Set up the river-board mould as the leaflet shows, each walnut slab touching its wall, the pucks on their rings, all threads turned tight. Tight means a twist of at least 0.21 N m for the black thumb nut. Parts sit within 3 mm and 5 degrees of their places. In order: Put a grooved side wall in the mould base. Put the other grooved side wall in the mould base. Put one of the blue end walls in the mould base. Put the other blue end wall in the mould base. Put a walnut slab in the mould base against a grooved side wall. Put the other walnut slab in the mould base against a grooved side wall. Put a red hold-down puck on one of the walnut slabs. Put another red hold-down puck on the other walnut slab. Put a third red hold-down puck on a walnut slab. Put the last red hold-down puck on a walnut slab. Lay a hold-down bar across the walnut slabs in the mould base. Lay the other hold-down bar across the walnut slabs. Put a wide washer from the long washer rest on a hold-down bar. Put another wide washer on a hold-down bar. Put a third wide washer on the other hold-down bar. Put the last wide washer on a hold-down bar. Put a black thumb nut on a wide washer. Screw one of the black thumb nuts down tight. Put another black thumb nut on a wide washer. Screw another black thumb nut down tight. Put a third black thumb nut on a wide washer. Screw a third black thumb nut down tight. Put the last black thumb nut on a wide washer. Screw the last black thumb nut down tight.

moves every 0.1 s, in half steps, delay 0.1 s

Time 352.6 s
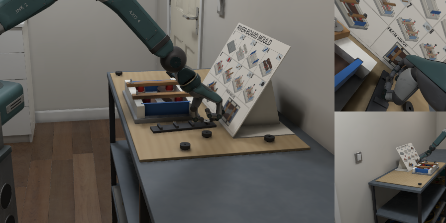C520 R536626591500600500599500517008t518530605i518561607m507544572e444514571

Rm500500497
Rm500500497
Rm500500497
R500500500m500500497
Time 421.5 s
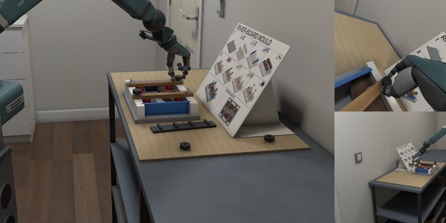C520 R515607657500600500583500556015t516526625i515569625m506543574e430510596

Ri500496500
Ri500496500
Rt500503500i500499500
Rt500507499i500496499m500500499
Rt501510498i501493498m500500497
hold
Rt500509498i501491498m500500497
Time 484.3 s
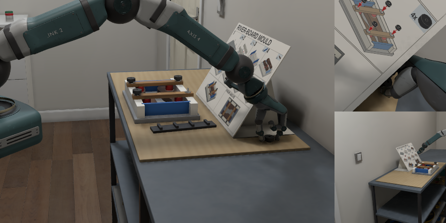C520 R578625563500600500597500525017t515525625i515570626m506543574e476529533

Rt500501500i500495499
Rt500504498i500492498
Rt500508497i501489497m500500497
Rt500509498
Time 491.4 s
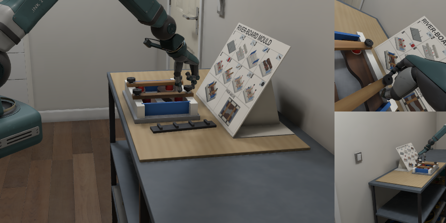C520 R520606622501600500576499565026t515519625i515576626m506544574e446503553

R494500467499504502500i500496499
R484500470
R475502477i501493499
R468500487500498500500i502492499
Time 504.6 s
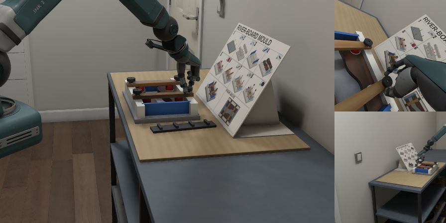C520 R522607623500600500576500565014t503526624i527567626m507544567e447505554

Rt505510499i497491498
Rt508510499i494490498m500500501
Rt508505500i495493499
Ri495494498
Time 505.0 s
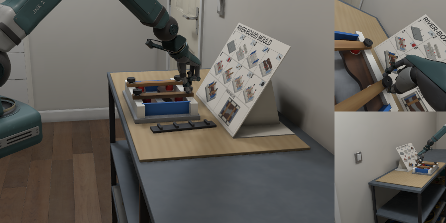C520 R522607623500600500576500565002t501535624i530560626m507544569e447505554

Rt508504500i494494498
Rt509504499i494494498
Rt510504498i493494497m500500501
Rt511505498i493494497
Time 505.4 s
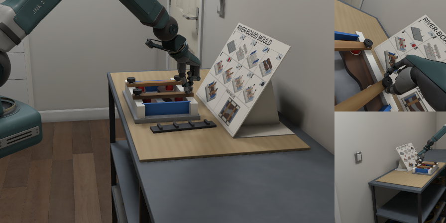C520 R522607624500600500576500565006t503532625i525563626m507544569e447505554

Rt511506498i493493497
Rt511508498i495492498
Ri496491498
Rt504499500i497501500
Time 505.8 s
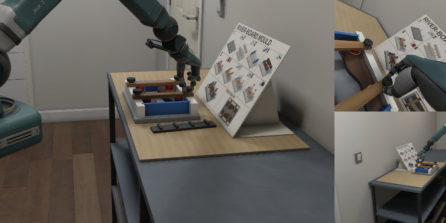C520 R522607623500600500576500565012t512528625i517566626m507544570e447505554

Rt502496500i498503500
Rt501495499i500504499
Rt496497499i505502499
Rt489501500i511499500
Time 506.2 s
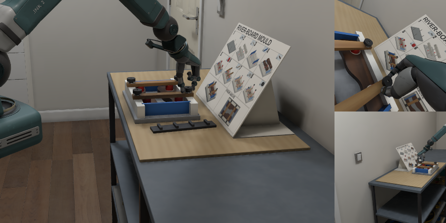C520 R522607623500600500576500565016t514525624i515569626m507544570e447505554

Rt485506500i515495500
Rt486508500i513492500
Rt494509500i506492500
Rt502509500i499491499
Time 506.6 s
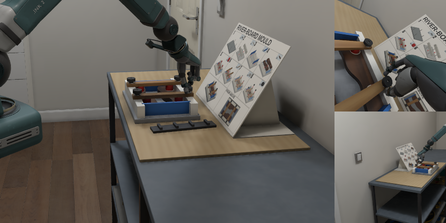C520 R522607623500600500576500565010t498529624i531564626m507544570e447505554

Rt507510499i494490498
Rt508506500
Rt508505500i495493498
Ri495494498
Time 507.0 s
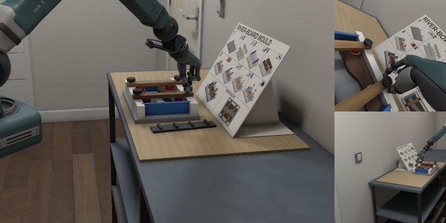C520 R522607623500600500576500565003t501534624i529561626m507544570e447505554

Rt509504499i494494498
Rt510504498i493494497
Rt512505498i493494497
Rt512506498i493493497
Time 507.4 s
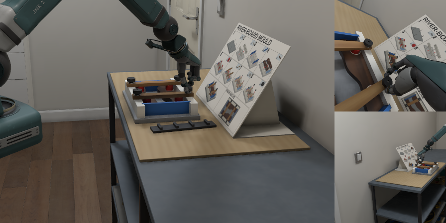C520 R522607623500600500576500565008t504531624i525564626m507544570e447505554

Rt512507498i494492498
Ri495491498
Rt506500500i496500500
Rt504497500i498502500
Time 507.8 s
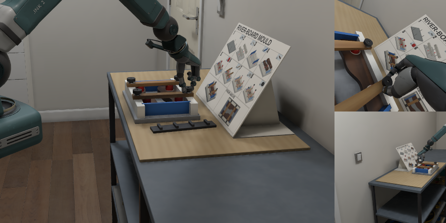C520 R522607623500600500576500565013t511528624i517567626m507544570e447505554

Rt502496500i499504500
Rt498497499i502503499
Rt491499499i508500499
Rt486504500i514496500
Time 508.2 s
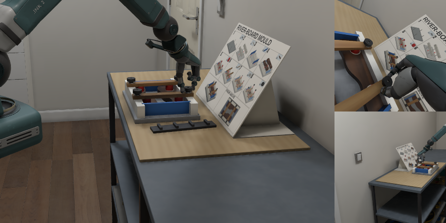C520 R522607623500600500576500565018t513524624i516570626m507544570e447505554

Rt485507500i514493500
Rt491508500i509492500
Rt499509500i501491499
Rt506510499i496490498
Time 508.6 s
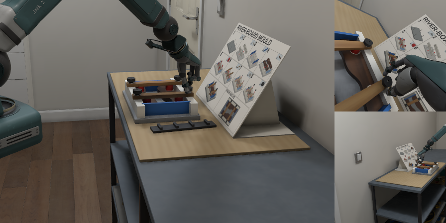C520 R522607623500600500576500565008t498530624i532563626m507544570e447505554

Rt508510500i494490498
Rt508505500i495493498
Ri495493498
Rt508504499i494494497
Rt510504499i493494498
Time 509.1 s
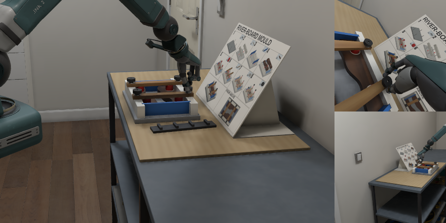C520 R522607623500600500576500565003t501534624i529561626m507544570e447505554

Rt512504498i493494497
Rt513505498i493494497
Rt512506498i493493497
Rt512508498i494492498
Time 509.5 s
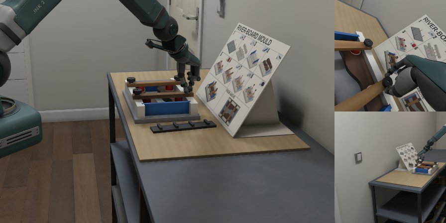C520 R522607624500600500576500565009t505530624i523564626m507544570e447505554

hold
Rt506498500i497501500
Rt504495500i498504500
Rt502495500i500504500
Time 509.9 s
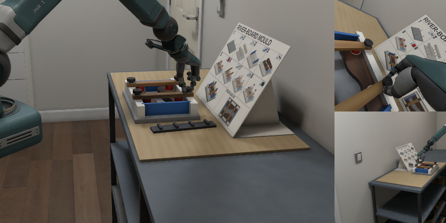C520 R522607624500600500576500565012t512528624i516566626m507544570e447505554

Rt495497500i506502500
Rt488502500i512498500
Rt484506500i514494500
Rt487509500i511492499
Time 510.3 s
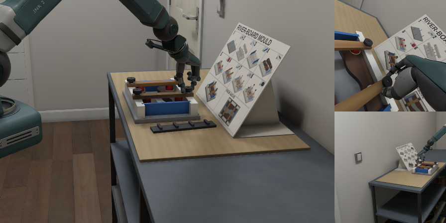C520 R522607623500600500576500565018t509524624i521570626m507544570e447505554

Rt495509500i504492499
Rt504510500i498491499
Rt508510499i494490498
Rt509506500
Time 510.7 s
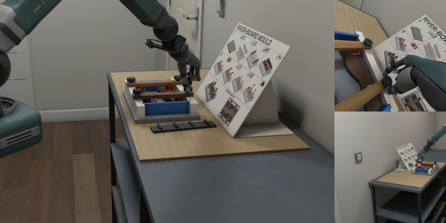C520 R522607623500600500576500565005t498532624i531561626m507544570e447505554

Rt508504500i496494498
Rt508504500i495494498
Rt509503499i494495498
Rt511503499i493495498
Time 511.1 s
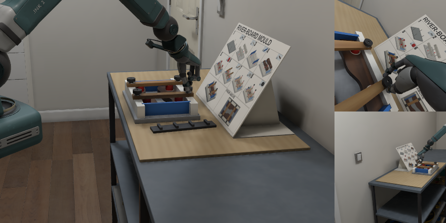C520 R522607623500600500576500565003t501534624i528561626m507544570e447505554

Rt513503498i493495497
Rt514505498i493494497
Rt514506499i494493498
Rt513507499i495493498
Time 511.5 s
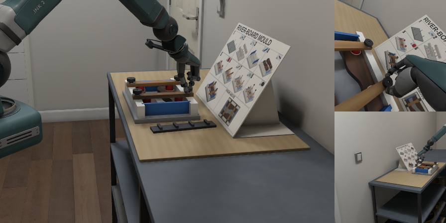C520 R522608624500600500576500565008t504531623i521564626m507544570e447505554

Rt510498501i496502500
Rt508495501i497504500
Rt506495500i498505500
Rt500497500i503503500
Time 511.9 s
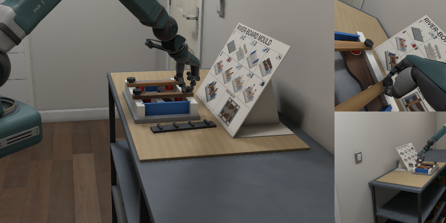C520 R521607624500600500576500565014t512526624i516568626m507544570e447505554

Rt491500500i509499500
Rt485505500i514495500
Rt485508500i514492500
Rt492509499i508492499
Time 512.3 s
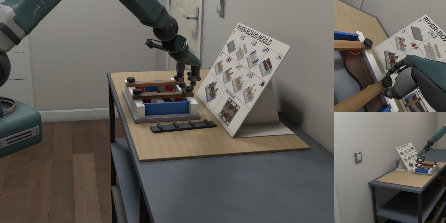C520 R522607623500600500576500565016t506525625i524569626m507544570e447505554

Rt501509500i500491499
Rt507510499i495490498
Rt508509499i494490498
Rt508505500i495493498
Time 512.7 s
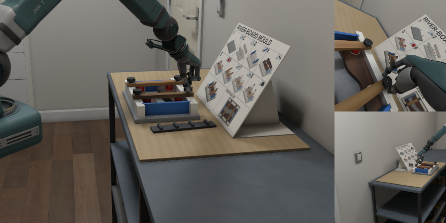C520 R522607623500600500576500565003t499534624i531560626m507544570e447505554

Rt509504500i495494498
Rt510504499i494494497
Rt512504499i493494497
Rt513504499i492494497
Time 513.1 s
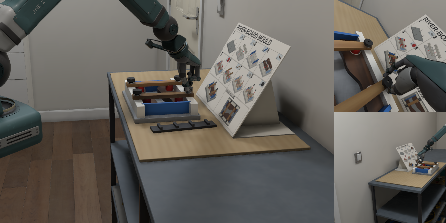C520 R522607624500600500576500565004t500534623i528562626m507544570e447505554

Rt514505499i492494498
Rt515506499i493493498
Rt513507499i494492498
Rt512508498
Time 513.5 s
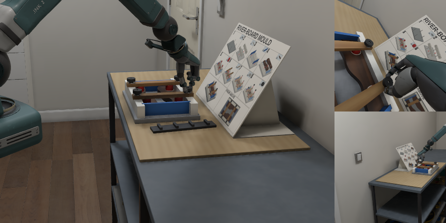C520 R521607624500600500576500565010t506530624i519565626m507544570e447505554

Rt509504499i498495498
Rt508498500i499501499
Rt507494500i499505499
hold
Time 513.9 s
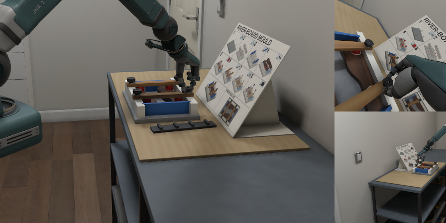C520 R521607624500600500576500565014t512527624i516567626m507544570e447505554

Rt502497500i499503500
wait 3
Rm500500502
Rm499499504
hold
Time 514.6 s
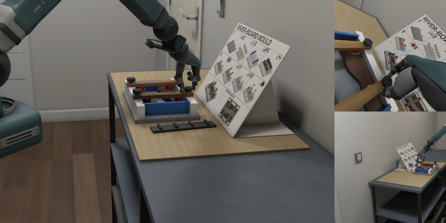C520 R522607623500600500576500565020t515523624i515571626m507544570e447505554

Rt500498500i500502500m500500502
R500502500m500501501
Ri500501500
R500502500
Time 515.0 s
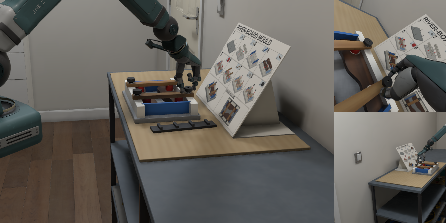C520 R522608623500600500576500565022t515521624i515573626m506543574e447505554

hold
R500502500
hold
R500502500
hold
R500502500
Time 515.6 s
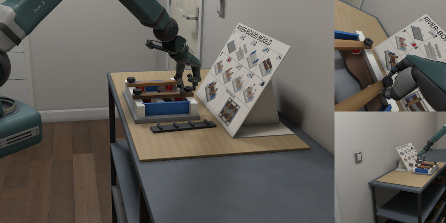C520 R522608623500600500576500565022t515521624i515573626m506544574e447505554

hold
R500502500
hold
R500504500
Rt501500501
R500500500
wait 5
Rt500506500i500494500
hold
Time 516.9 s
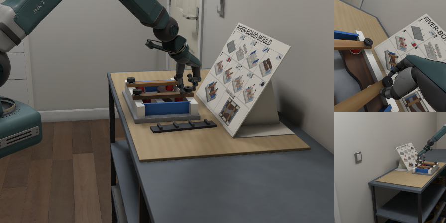C520 R522608623500600500576500565022t515521625i515573626m506544574e447505554

Rt500507500i500494500
R500502500t500507500i500499500
Rt500507499
Rt500503499i500497499
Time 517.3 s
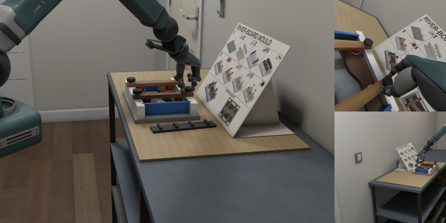C520 R522608623500600500576500565015t515526625i515569626m506544574e447505554

Rt501506498i501491498m500500499
Rt501510497i501487497m500500497
Rt502513496i502485496
R500504500t501513497m500500497
Rm500500497
Rm500500497
Rm500500497
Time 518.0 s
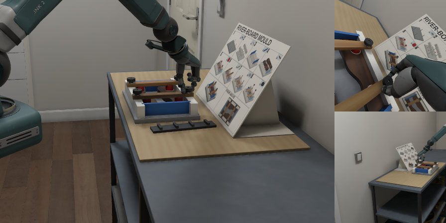C520 R522608623500600500576500565013t515528624i515567625m506544570e447505554

hold
Rm500500497
hold
Rm500500497
hold
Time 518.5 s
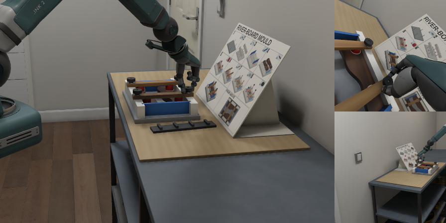C520 R522608623500600500576500565013t515528624i515567625m506544566e447505554

hold
Rm500501498
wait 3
R500500500t502515496i502485496
Rt503521494i503479494
Rt503521493i503478493
Rt502519494i502481494
Rt501512497i501488497
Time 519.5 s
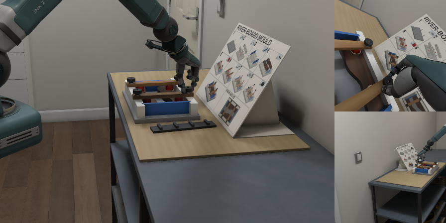C520 R522608624500600500576500565013t514528624i515567625m506545563e447505554

Rt502514496i502485496
Rt503517495i503482495
R503500499502504501500t503515496i503484496
R503500497505510504500t502510498i501490498
R503500497509514506500t502511497i501489497
R503500497510518506500t502514496i501486496
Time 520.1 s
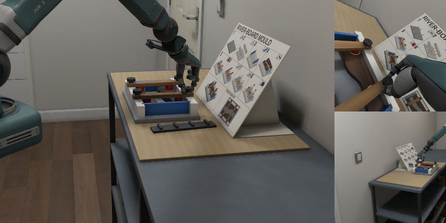C520 R522608623499600502578500563013t514528624i516567626m506545563e447505554

R501500496511520509500t503516495i502484495
R501500496511520509500t503518495i502482495
R501500496514522508500t504519494i503481494
R502500494514522508500t504519495
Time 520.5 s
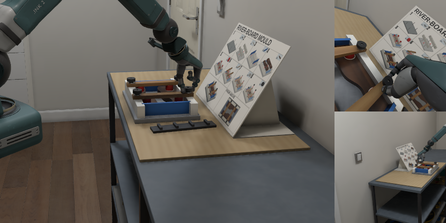C520 R522608623494599510585500552013t513528624i515567625m506545563e448505553

R502500494514520508500t505521494i504480494
R502500494513520505500i503479493
R502502494513518505500
R501502496513516505500
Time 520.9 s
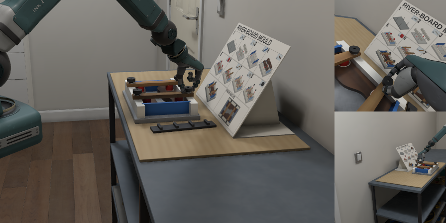C520 R522608623491597521592500539012t512529624i517566626m506545563e447504553

R501502496511516504500t507521494
R501502496512514503500
R500502496508510501500
R501502498506506500500t509521494
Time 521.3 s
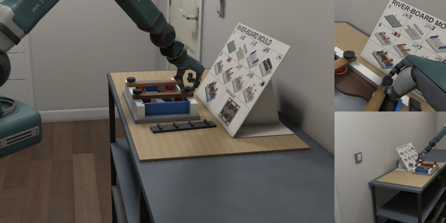C520 R522608623491595530596500529011t511529624i516566626m506545563e447504552

hold
R501502498502502501500
Rt511520494
hold
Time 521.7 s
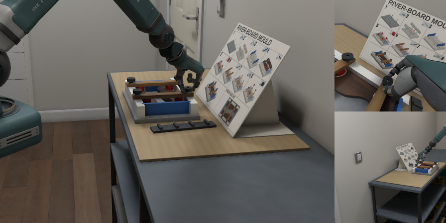C520 R522608623491594533597501526011t511530624i516566626m506545563e447503552

Rt508515496i501484495
Rt503505499i500495499
Rt500499500i500501500
Rt500497500i501503500
Rt500495500i501504500
Rt503491500i500506499m500499505
Rt504491501i499504500m500499506
Rt505491501i499502500m500500506
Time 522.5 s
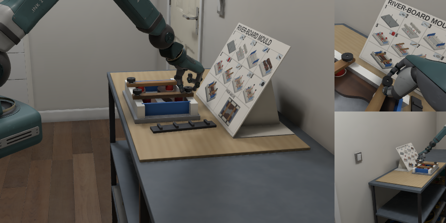C520 R522608623491594533597500526017t511526624i517571626m506545563e447503552

Rt504494501m500500506
Rm500500506
hold
Rt501500500
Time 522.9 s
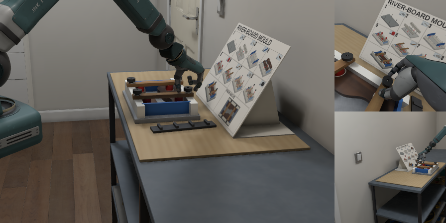C520 R522608623491594533597500526026t516517625i516573626m506544572e447503552

Rt500501500
Rt499502500
R500496500t498503500
R501482498t498504500
R500464496t499495500i500507500
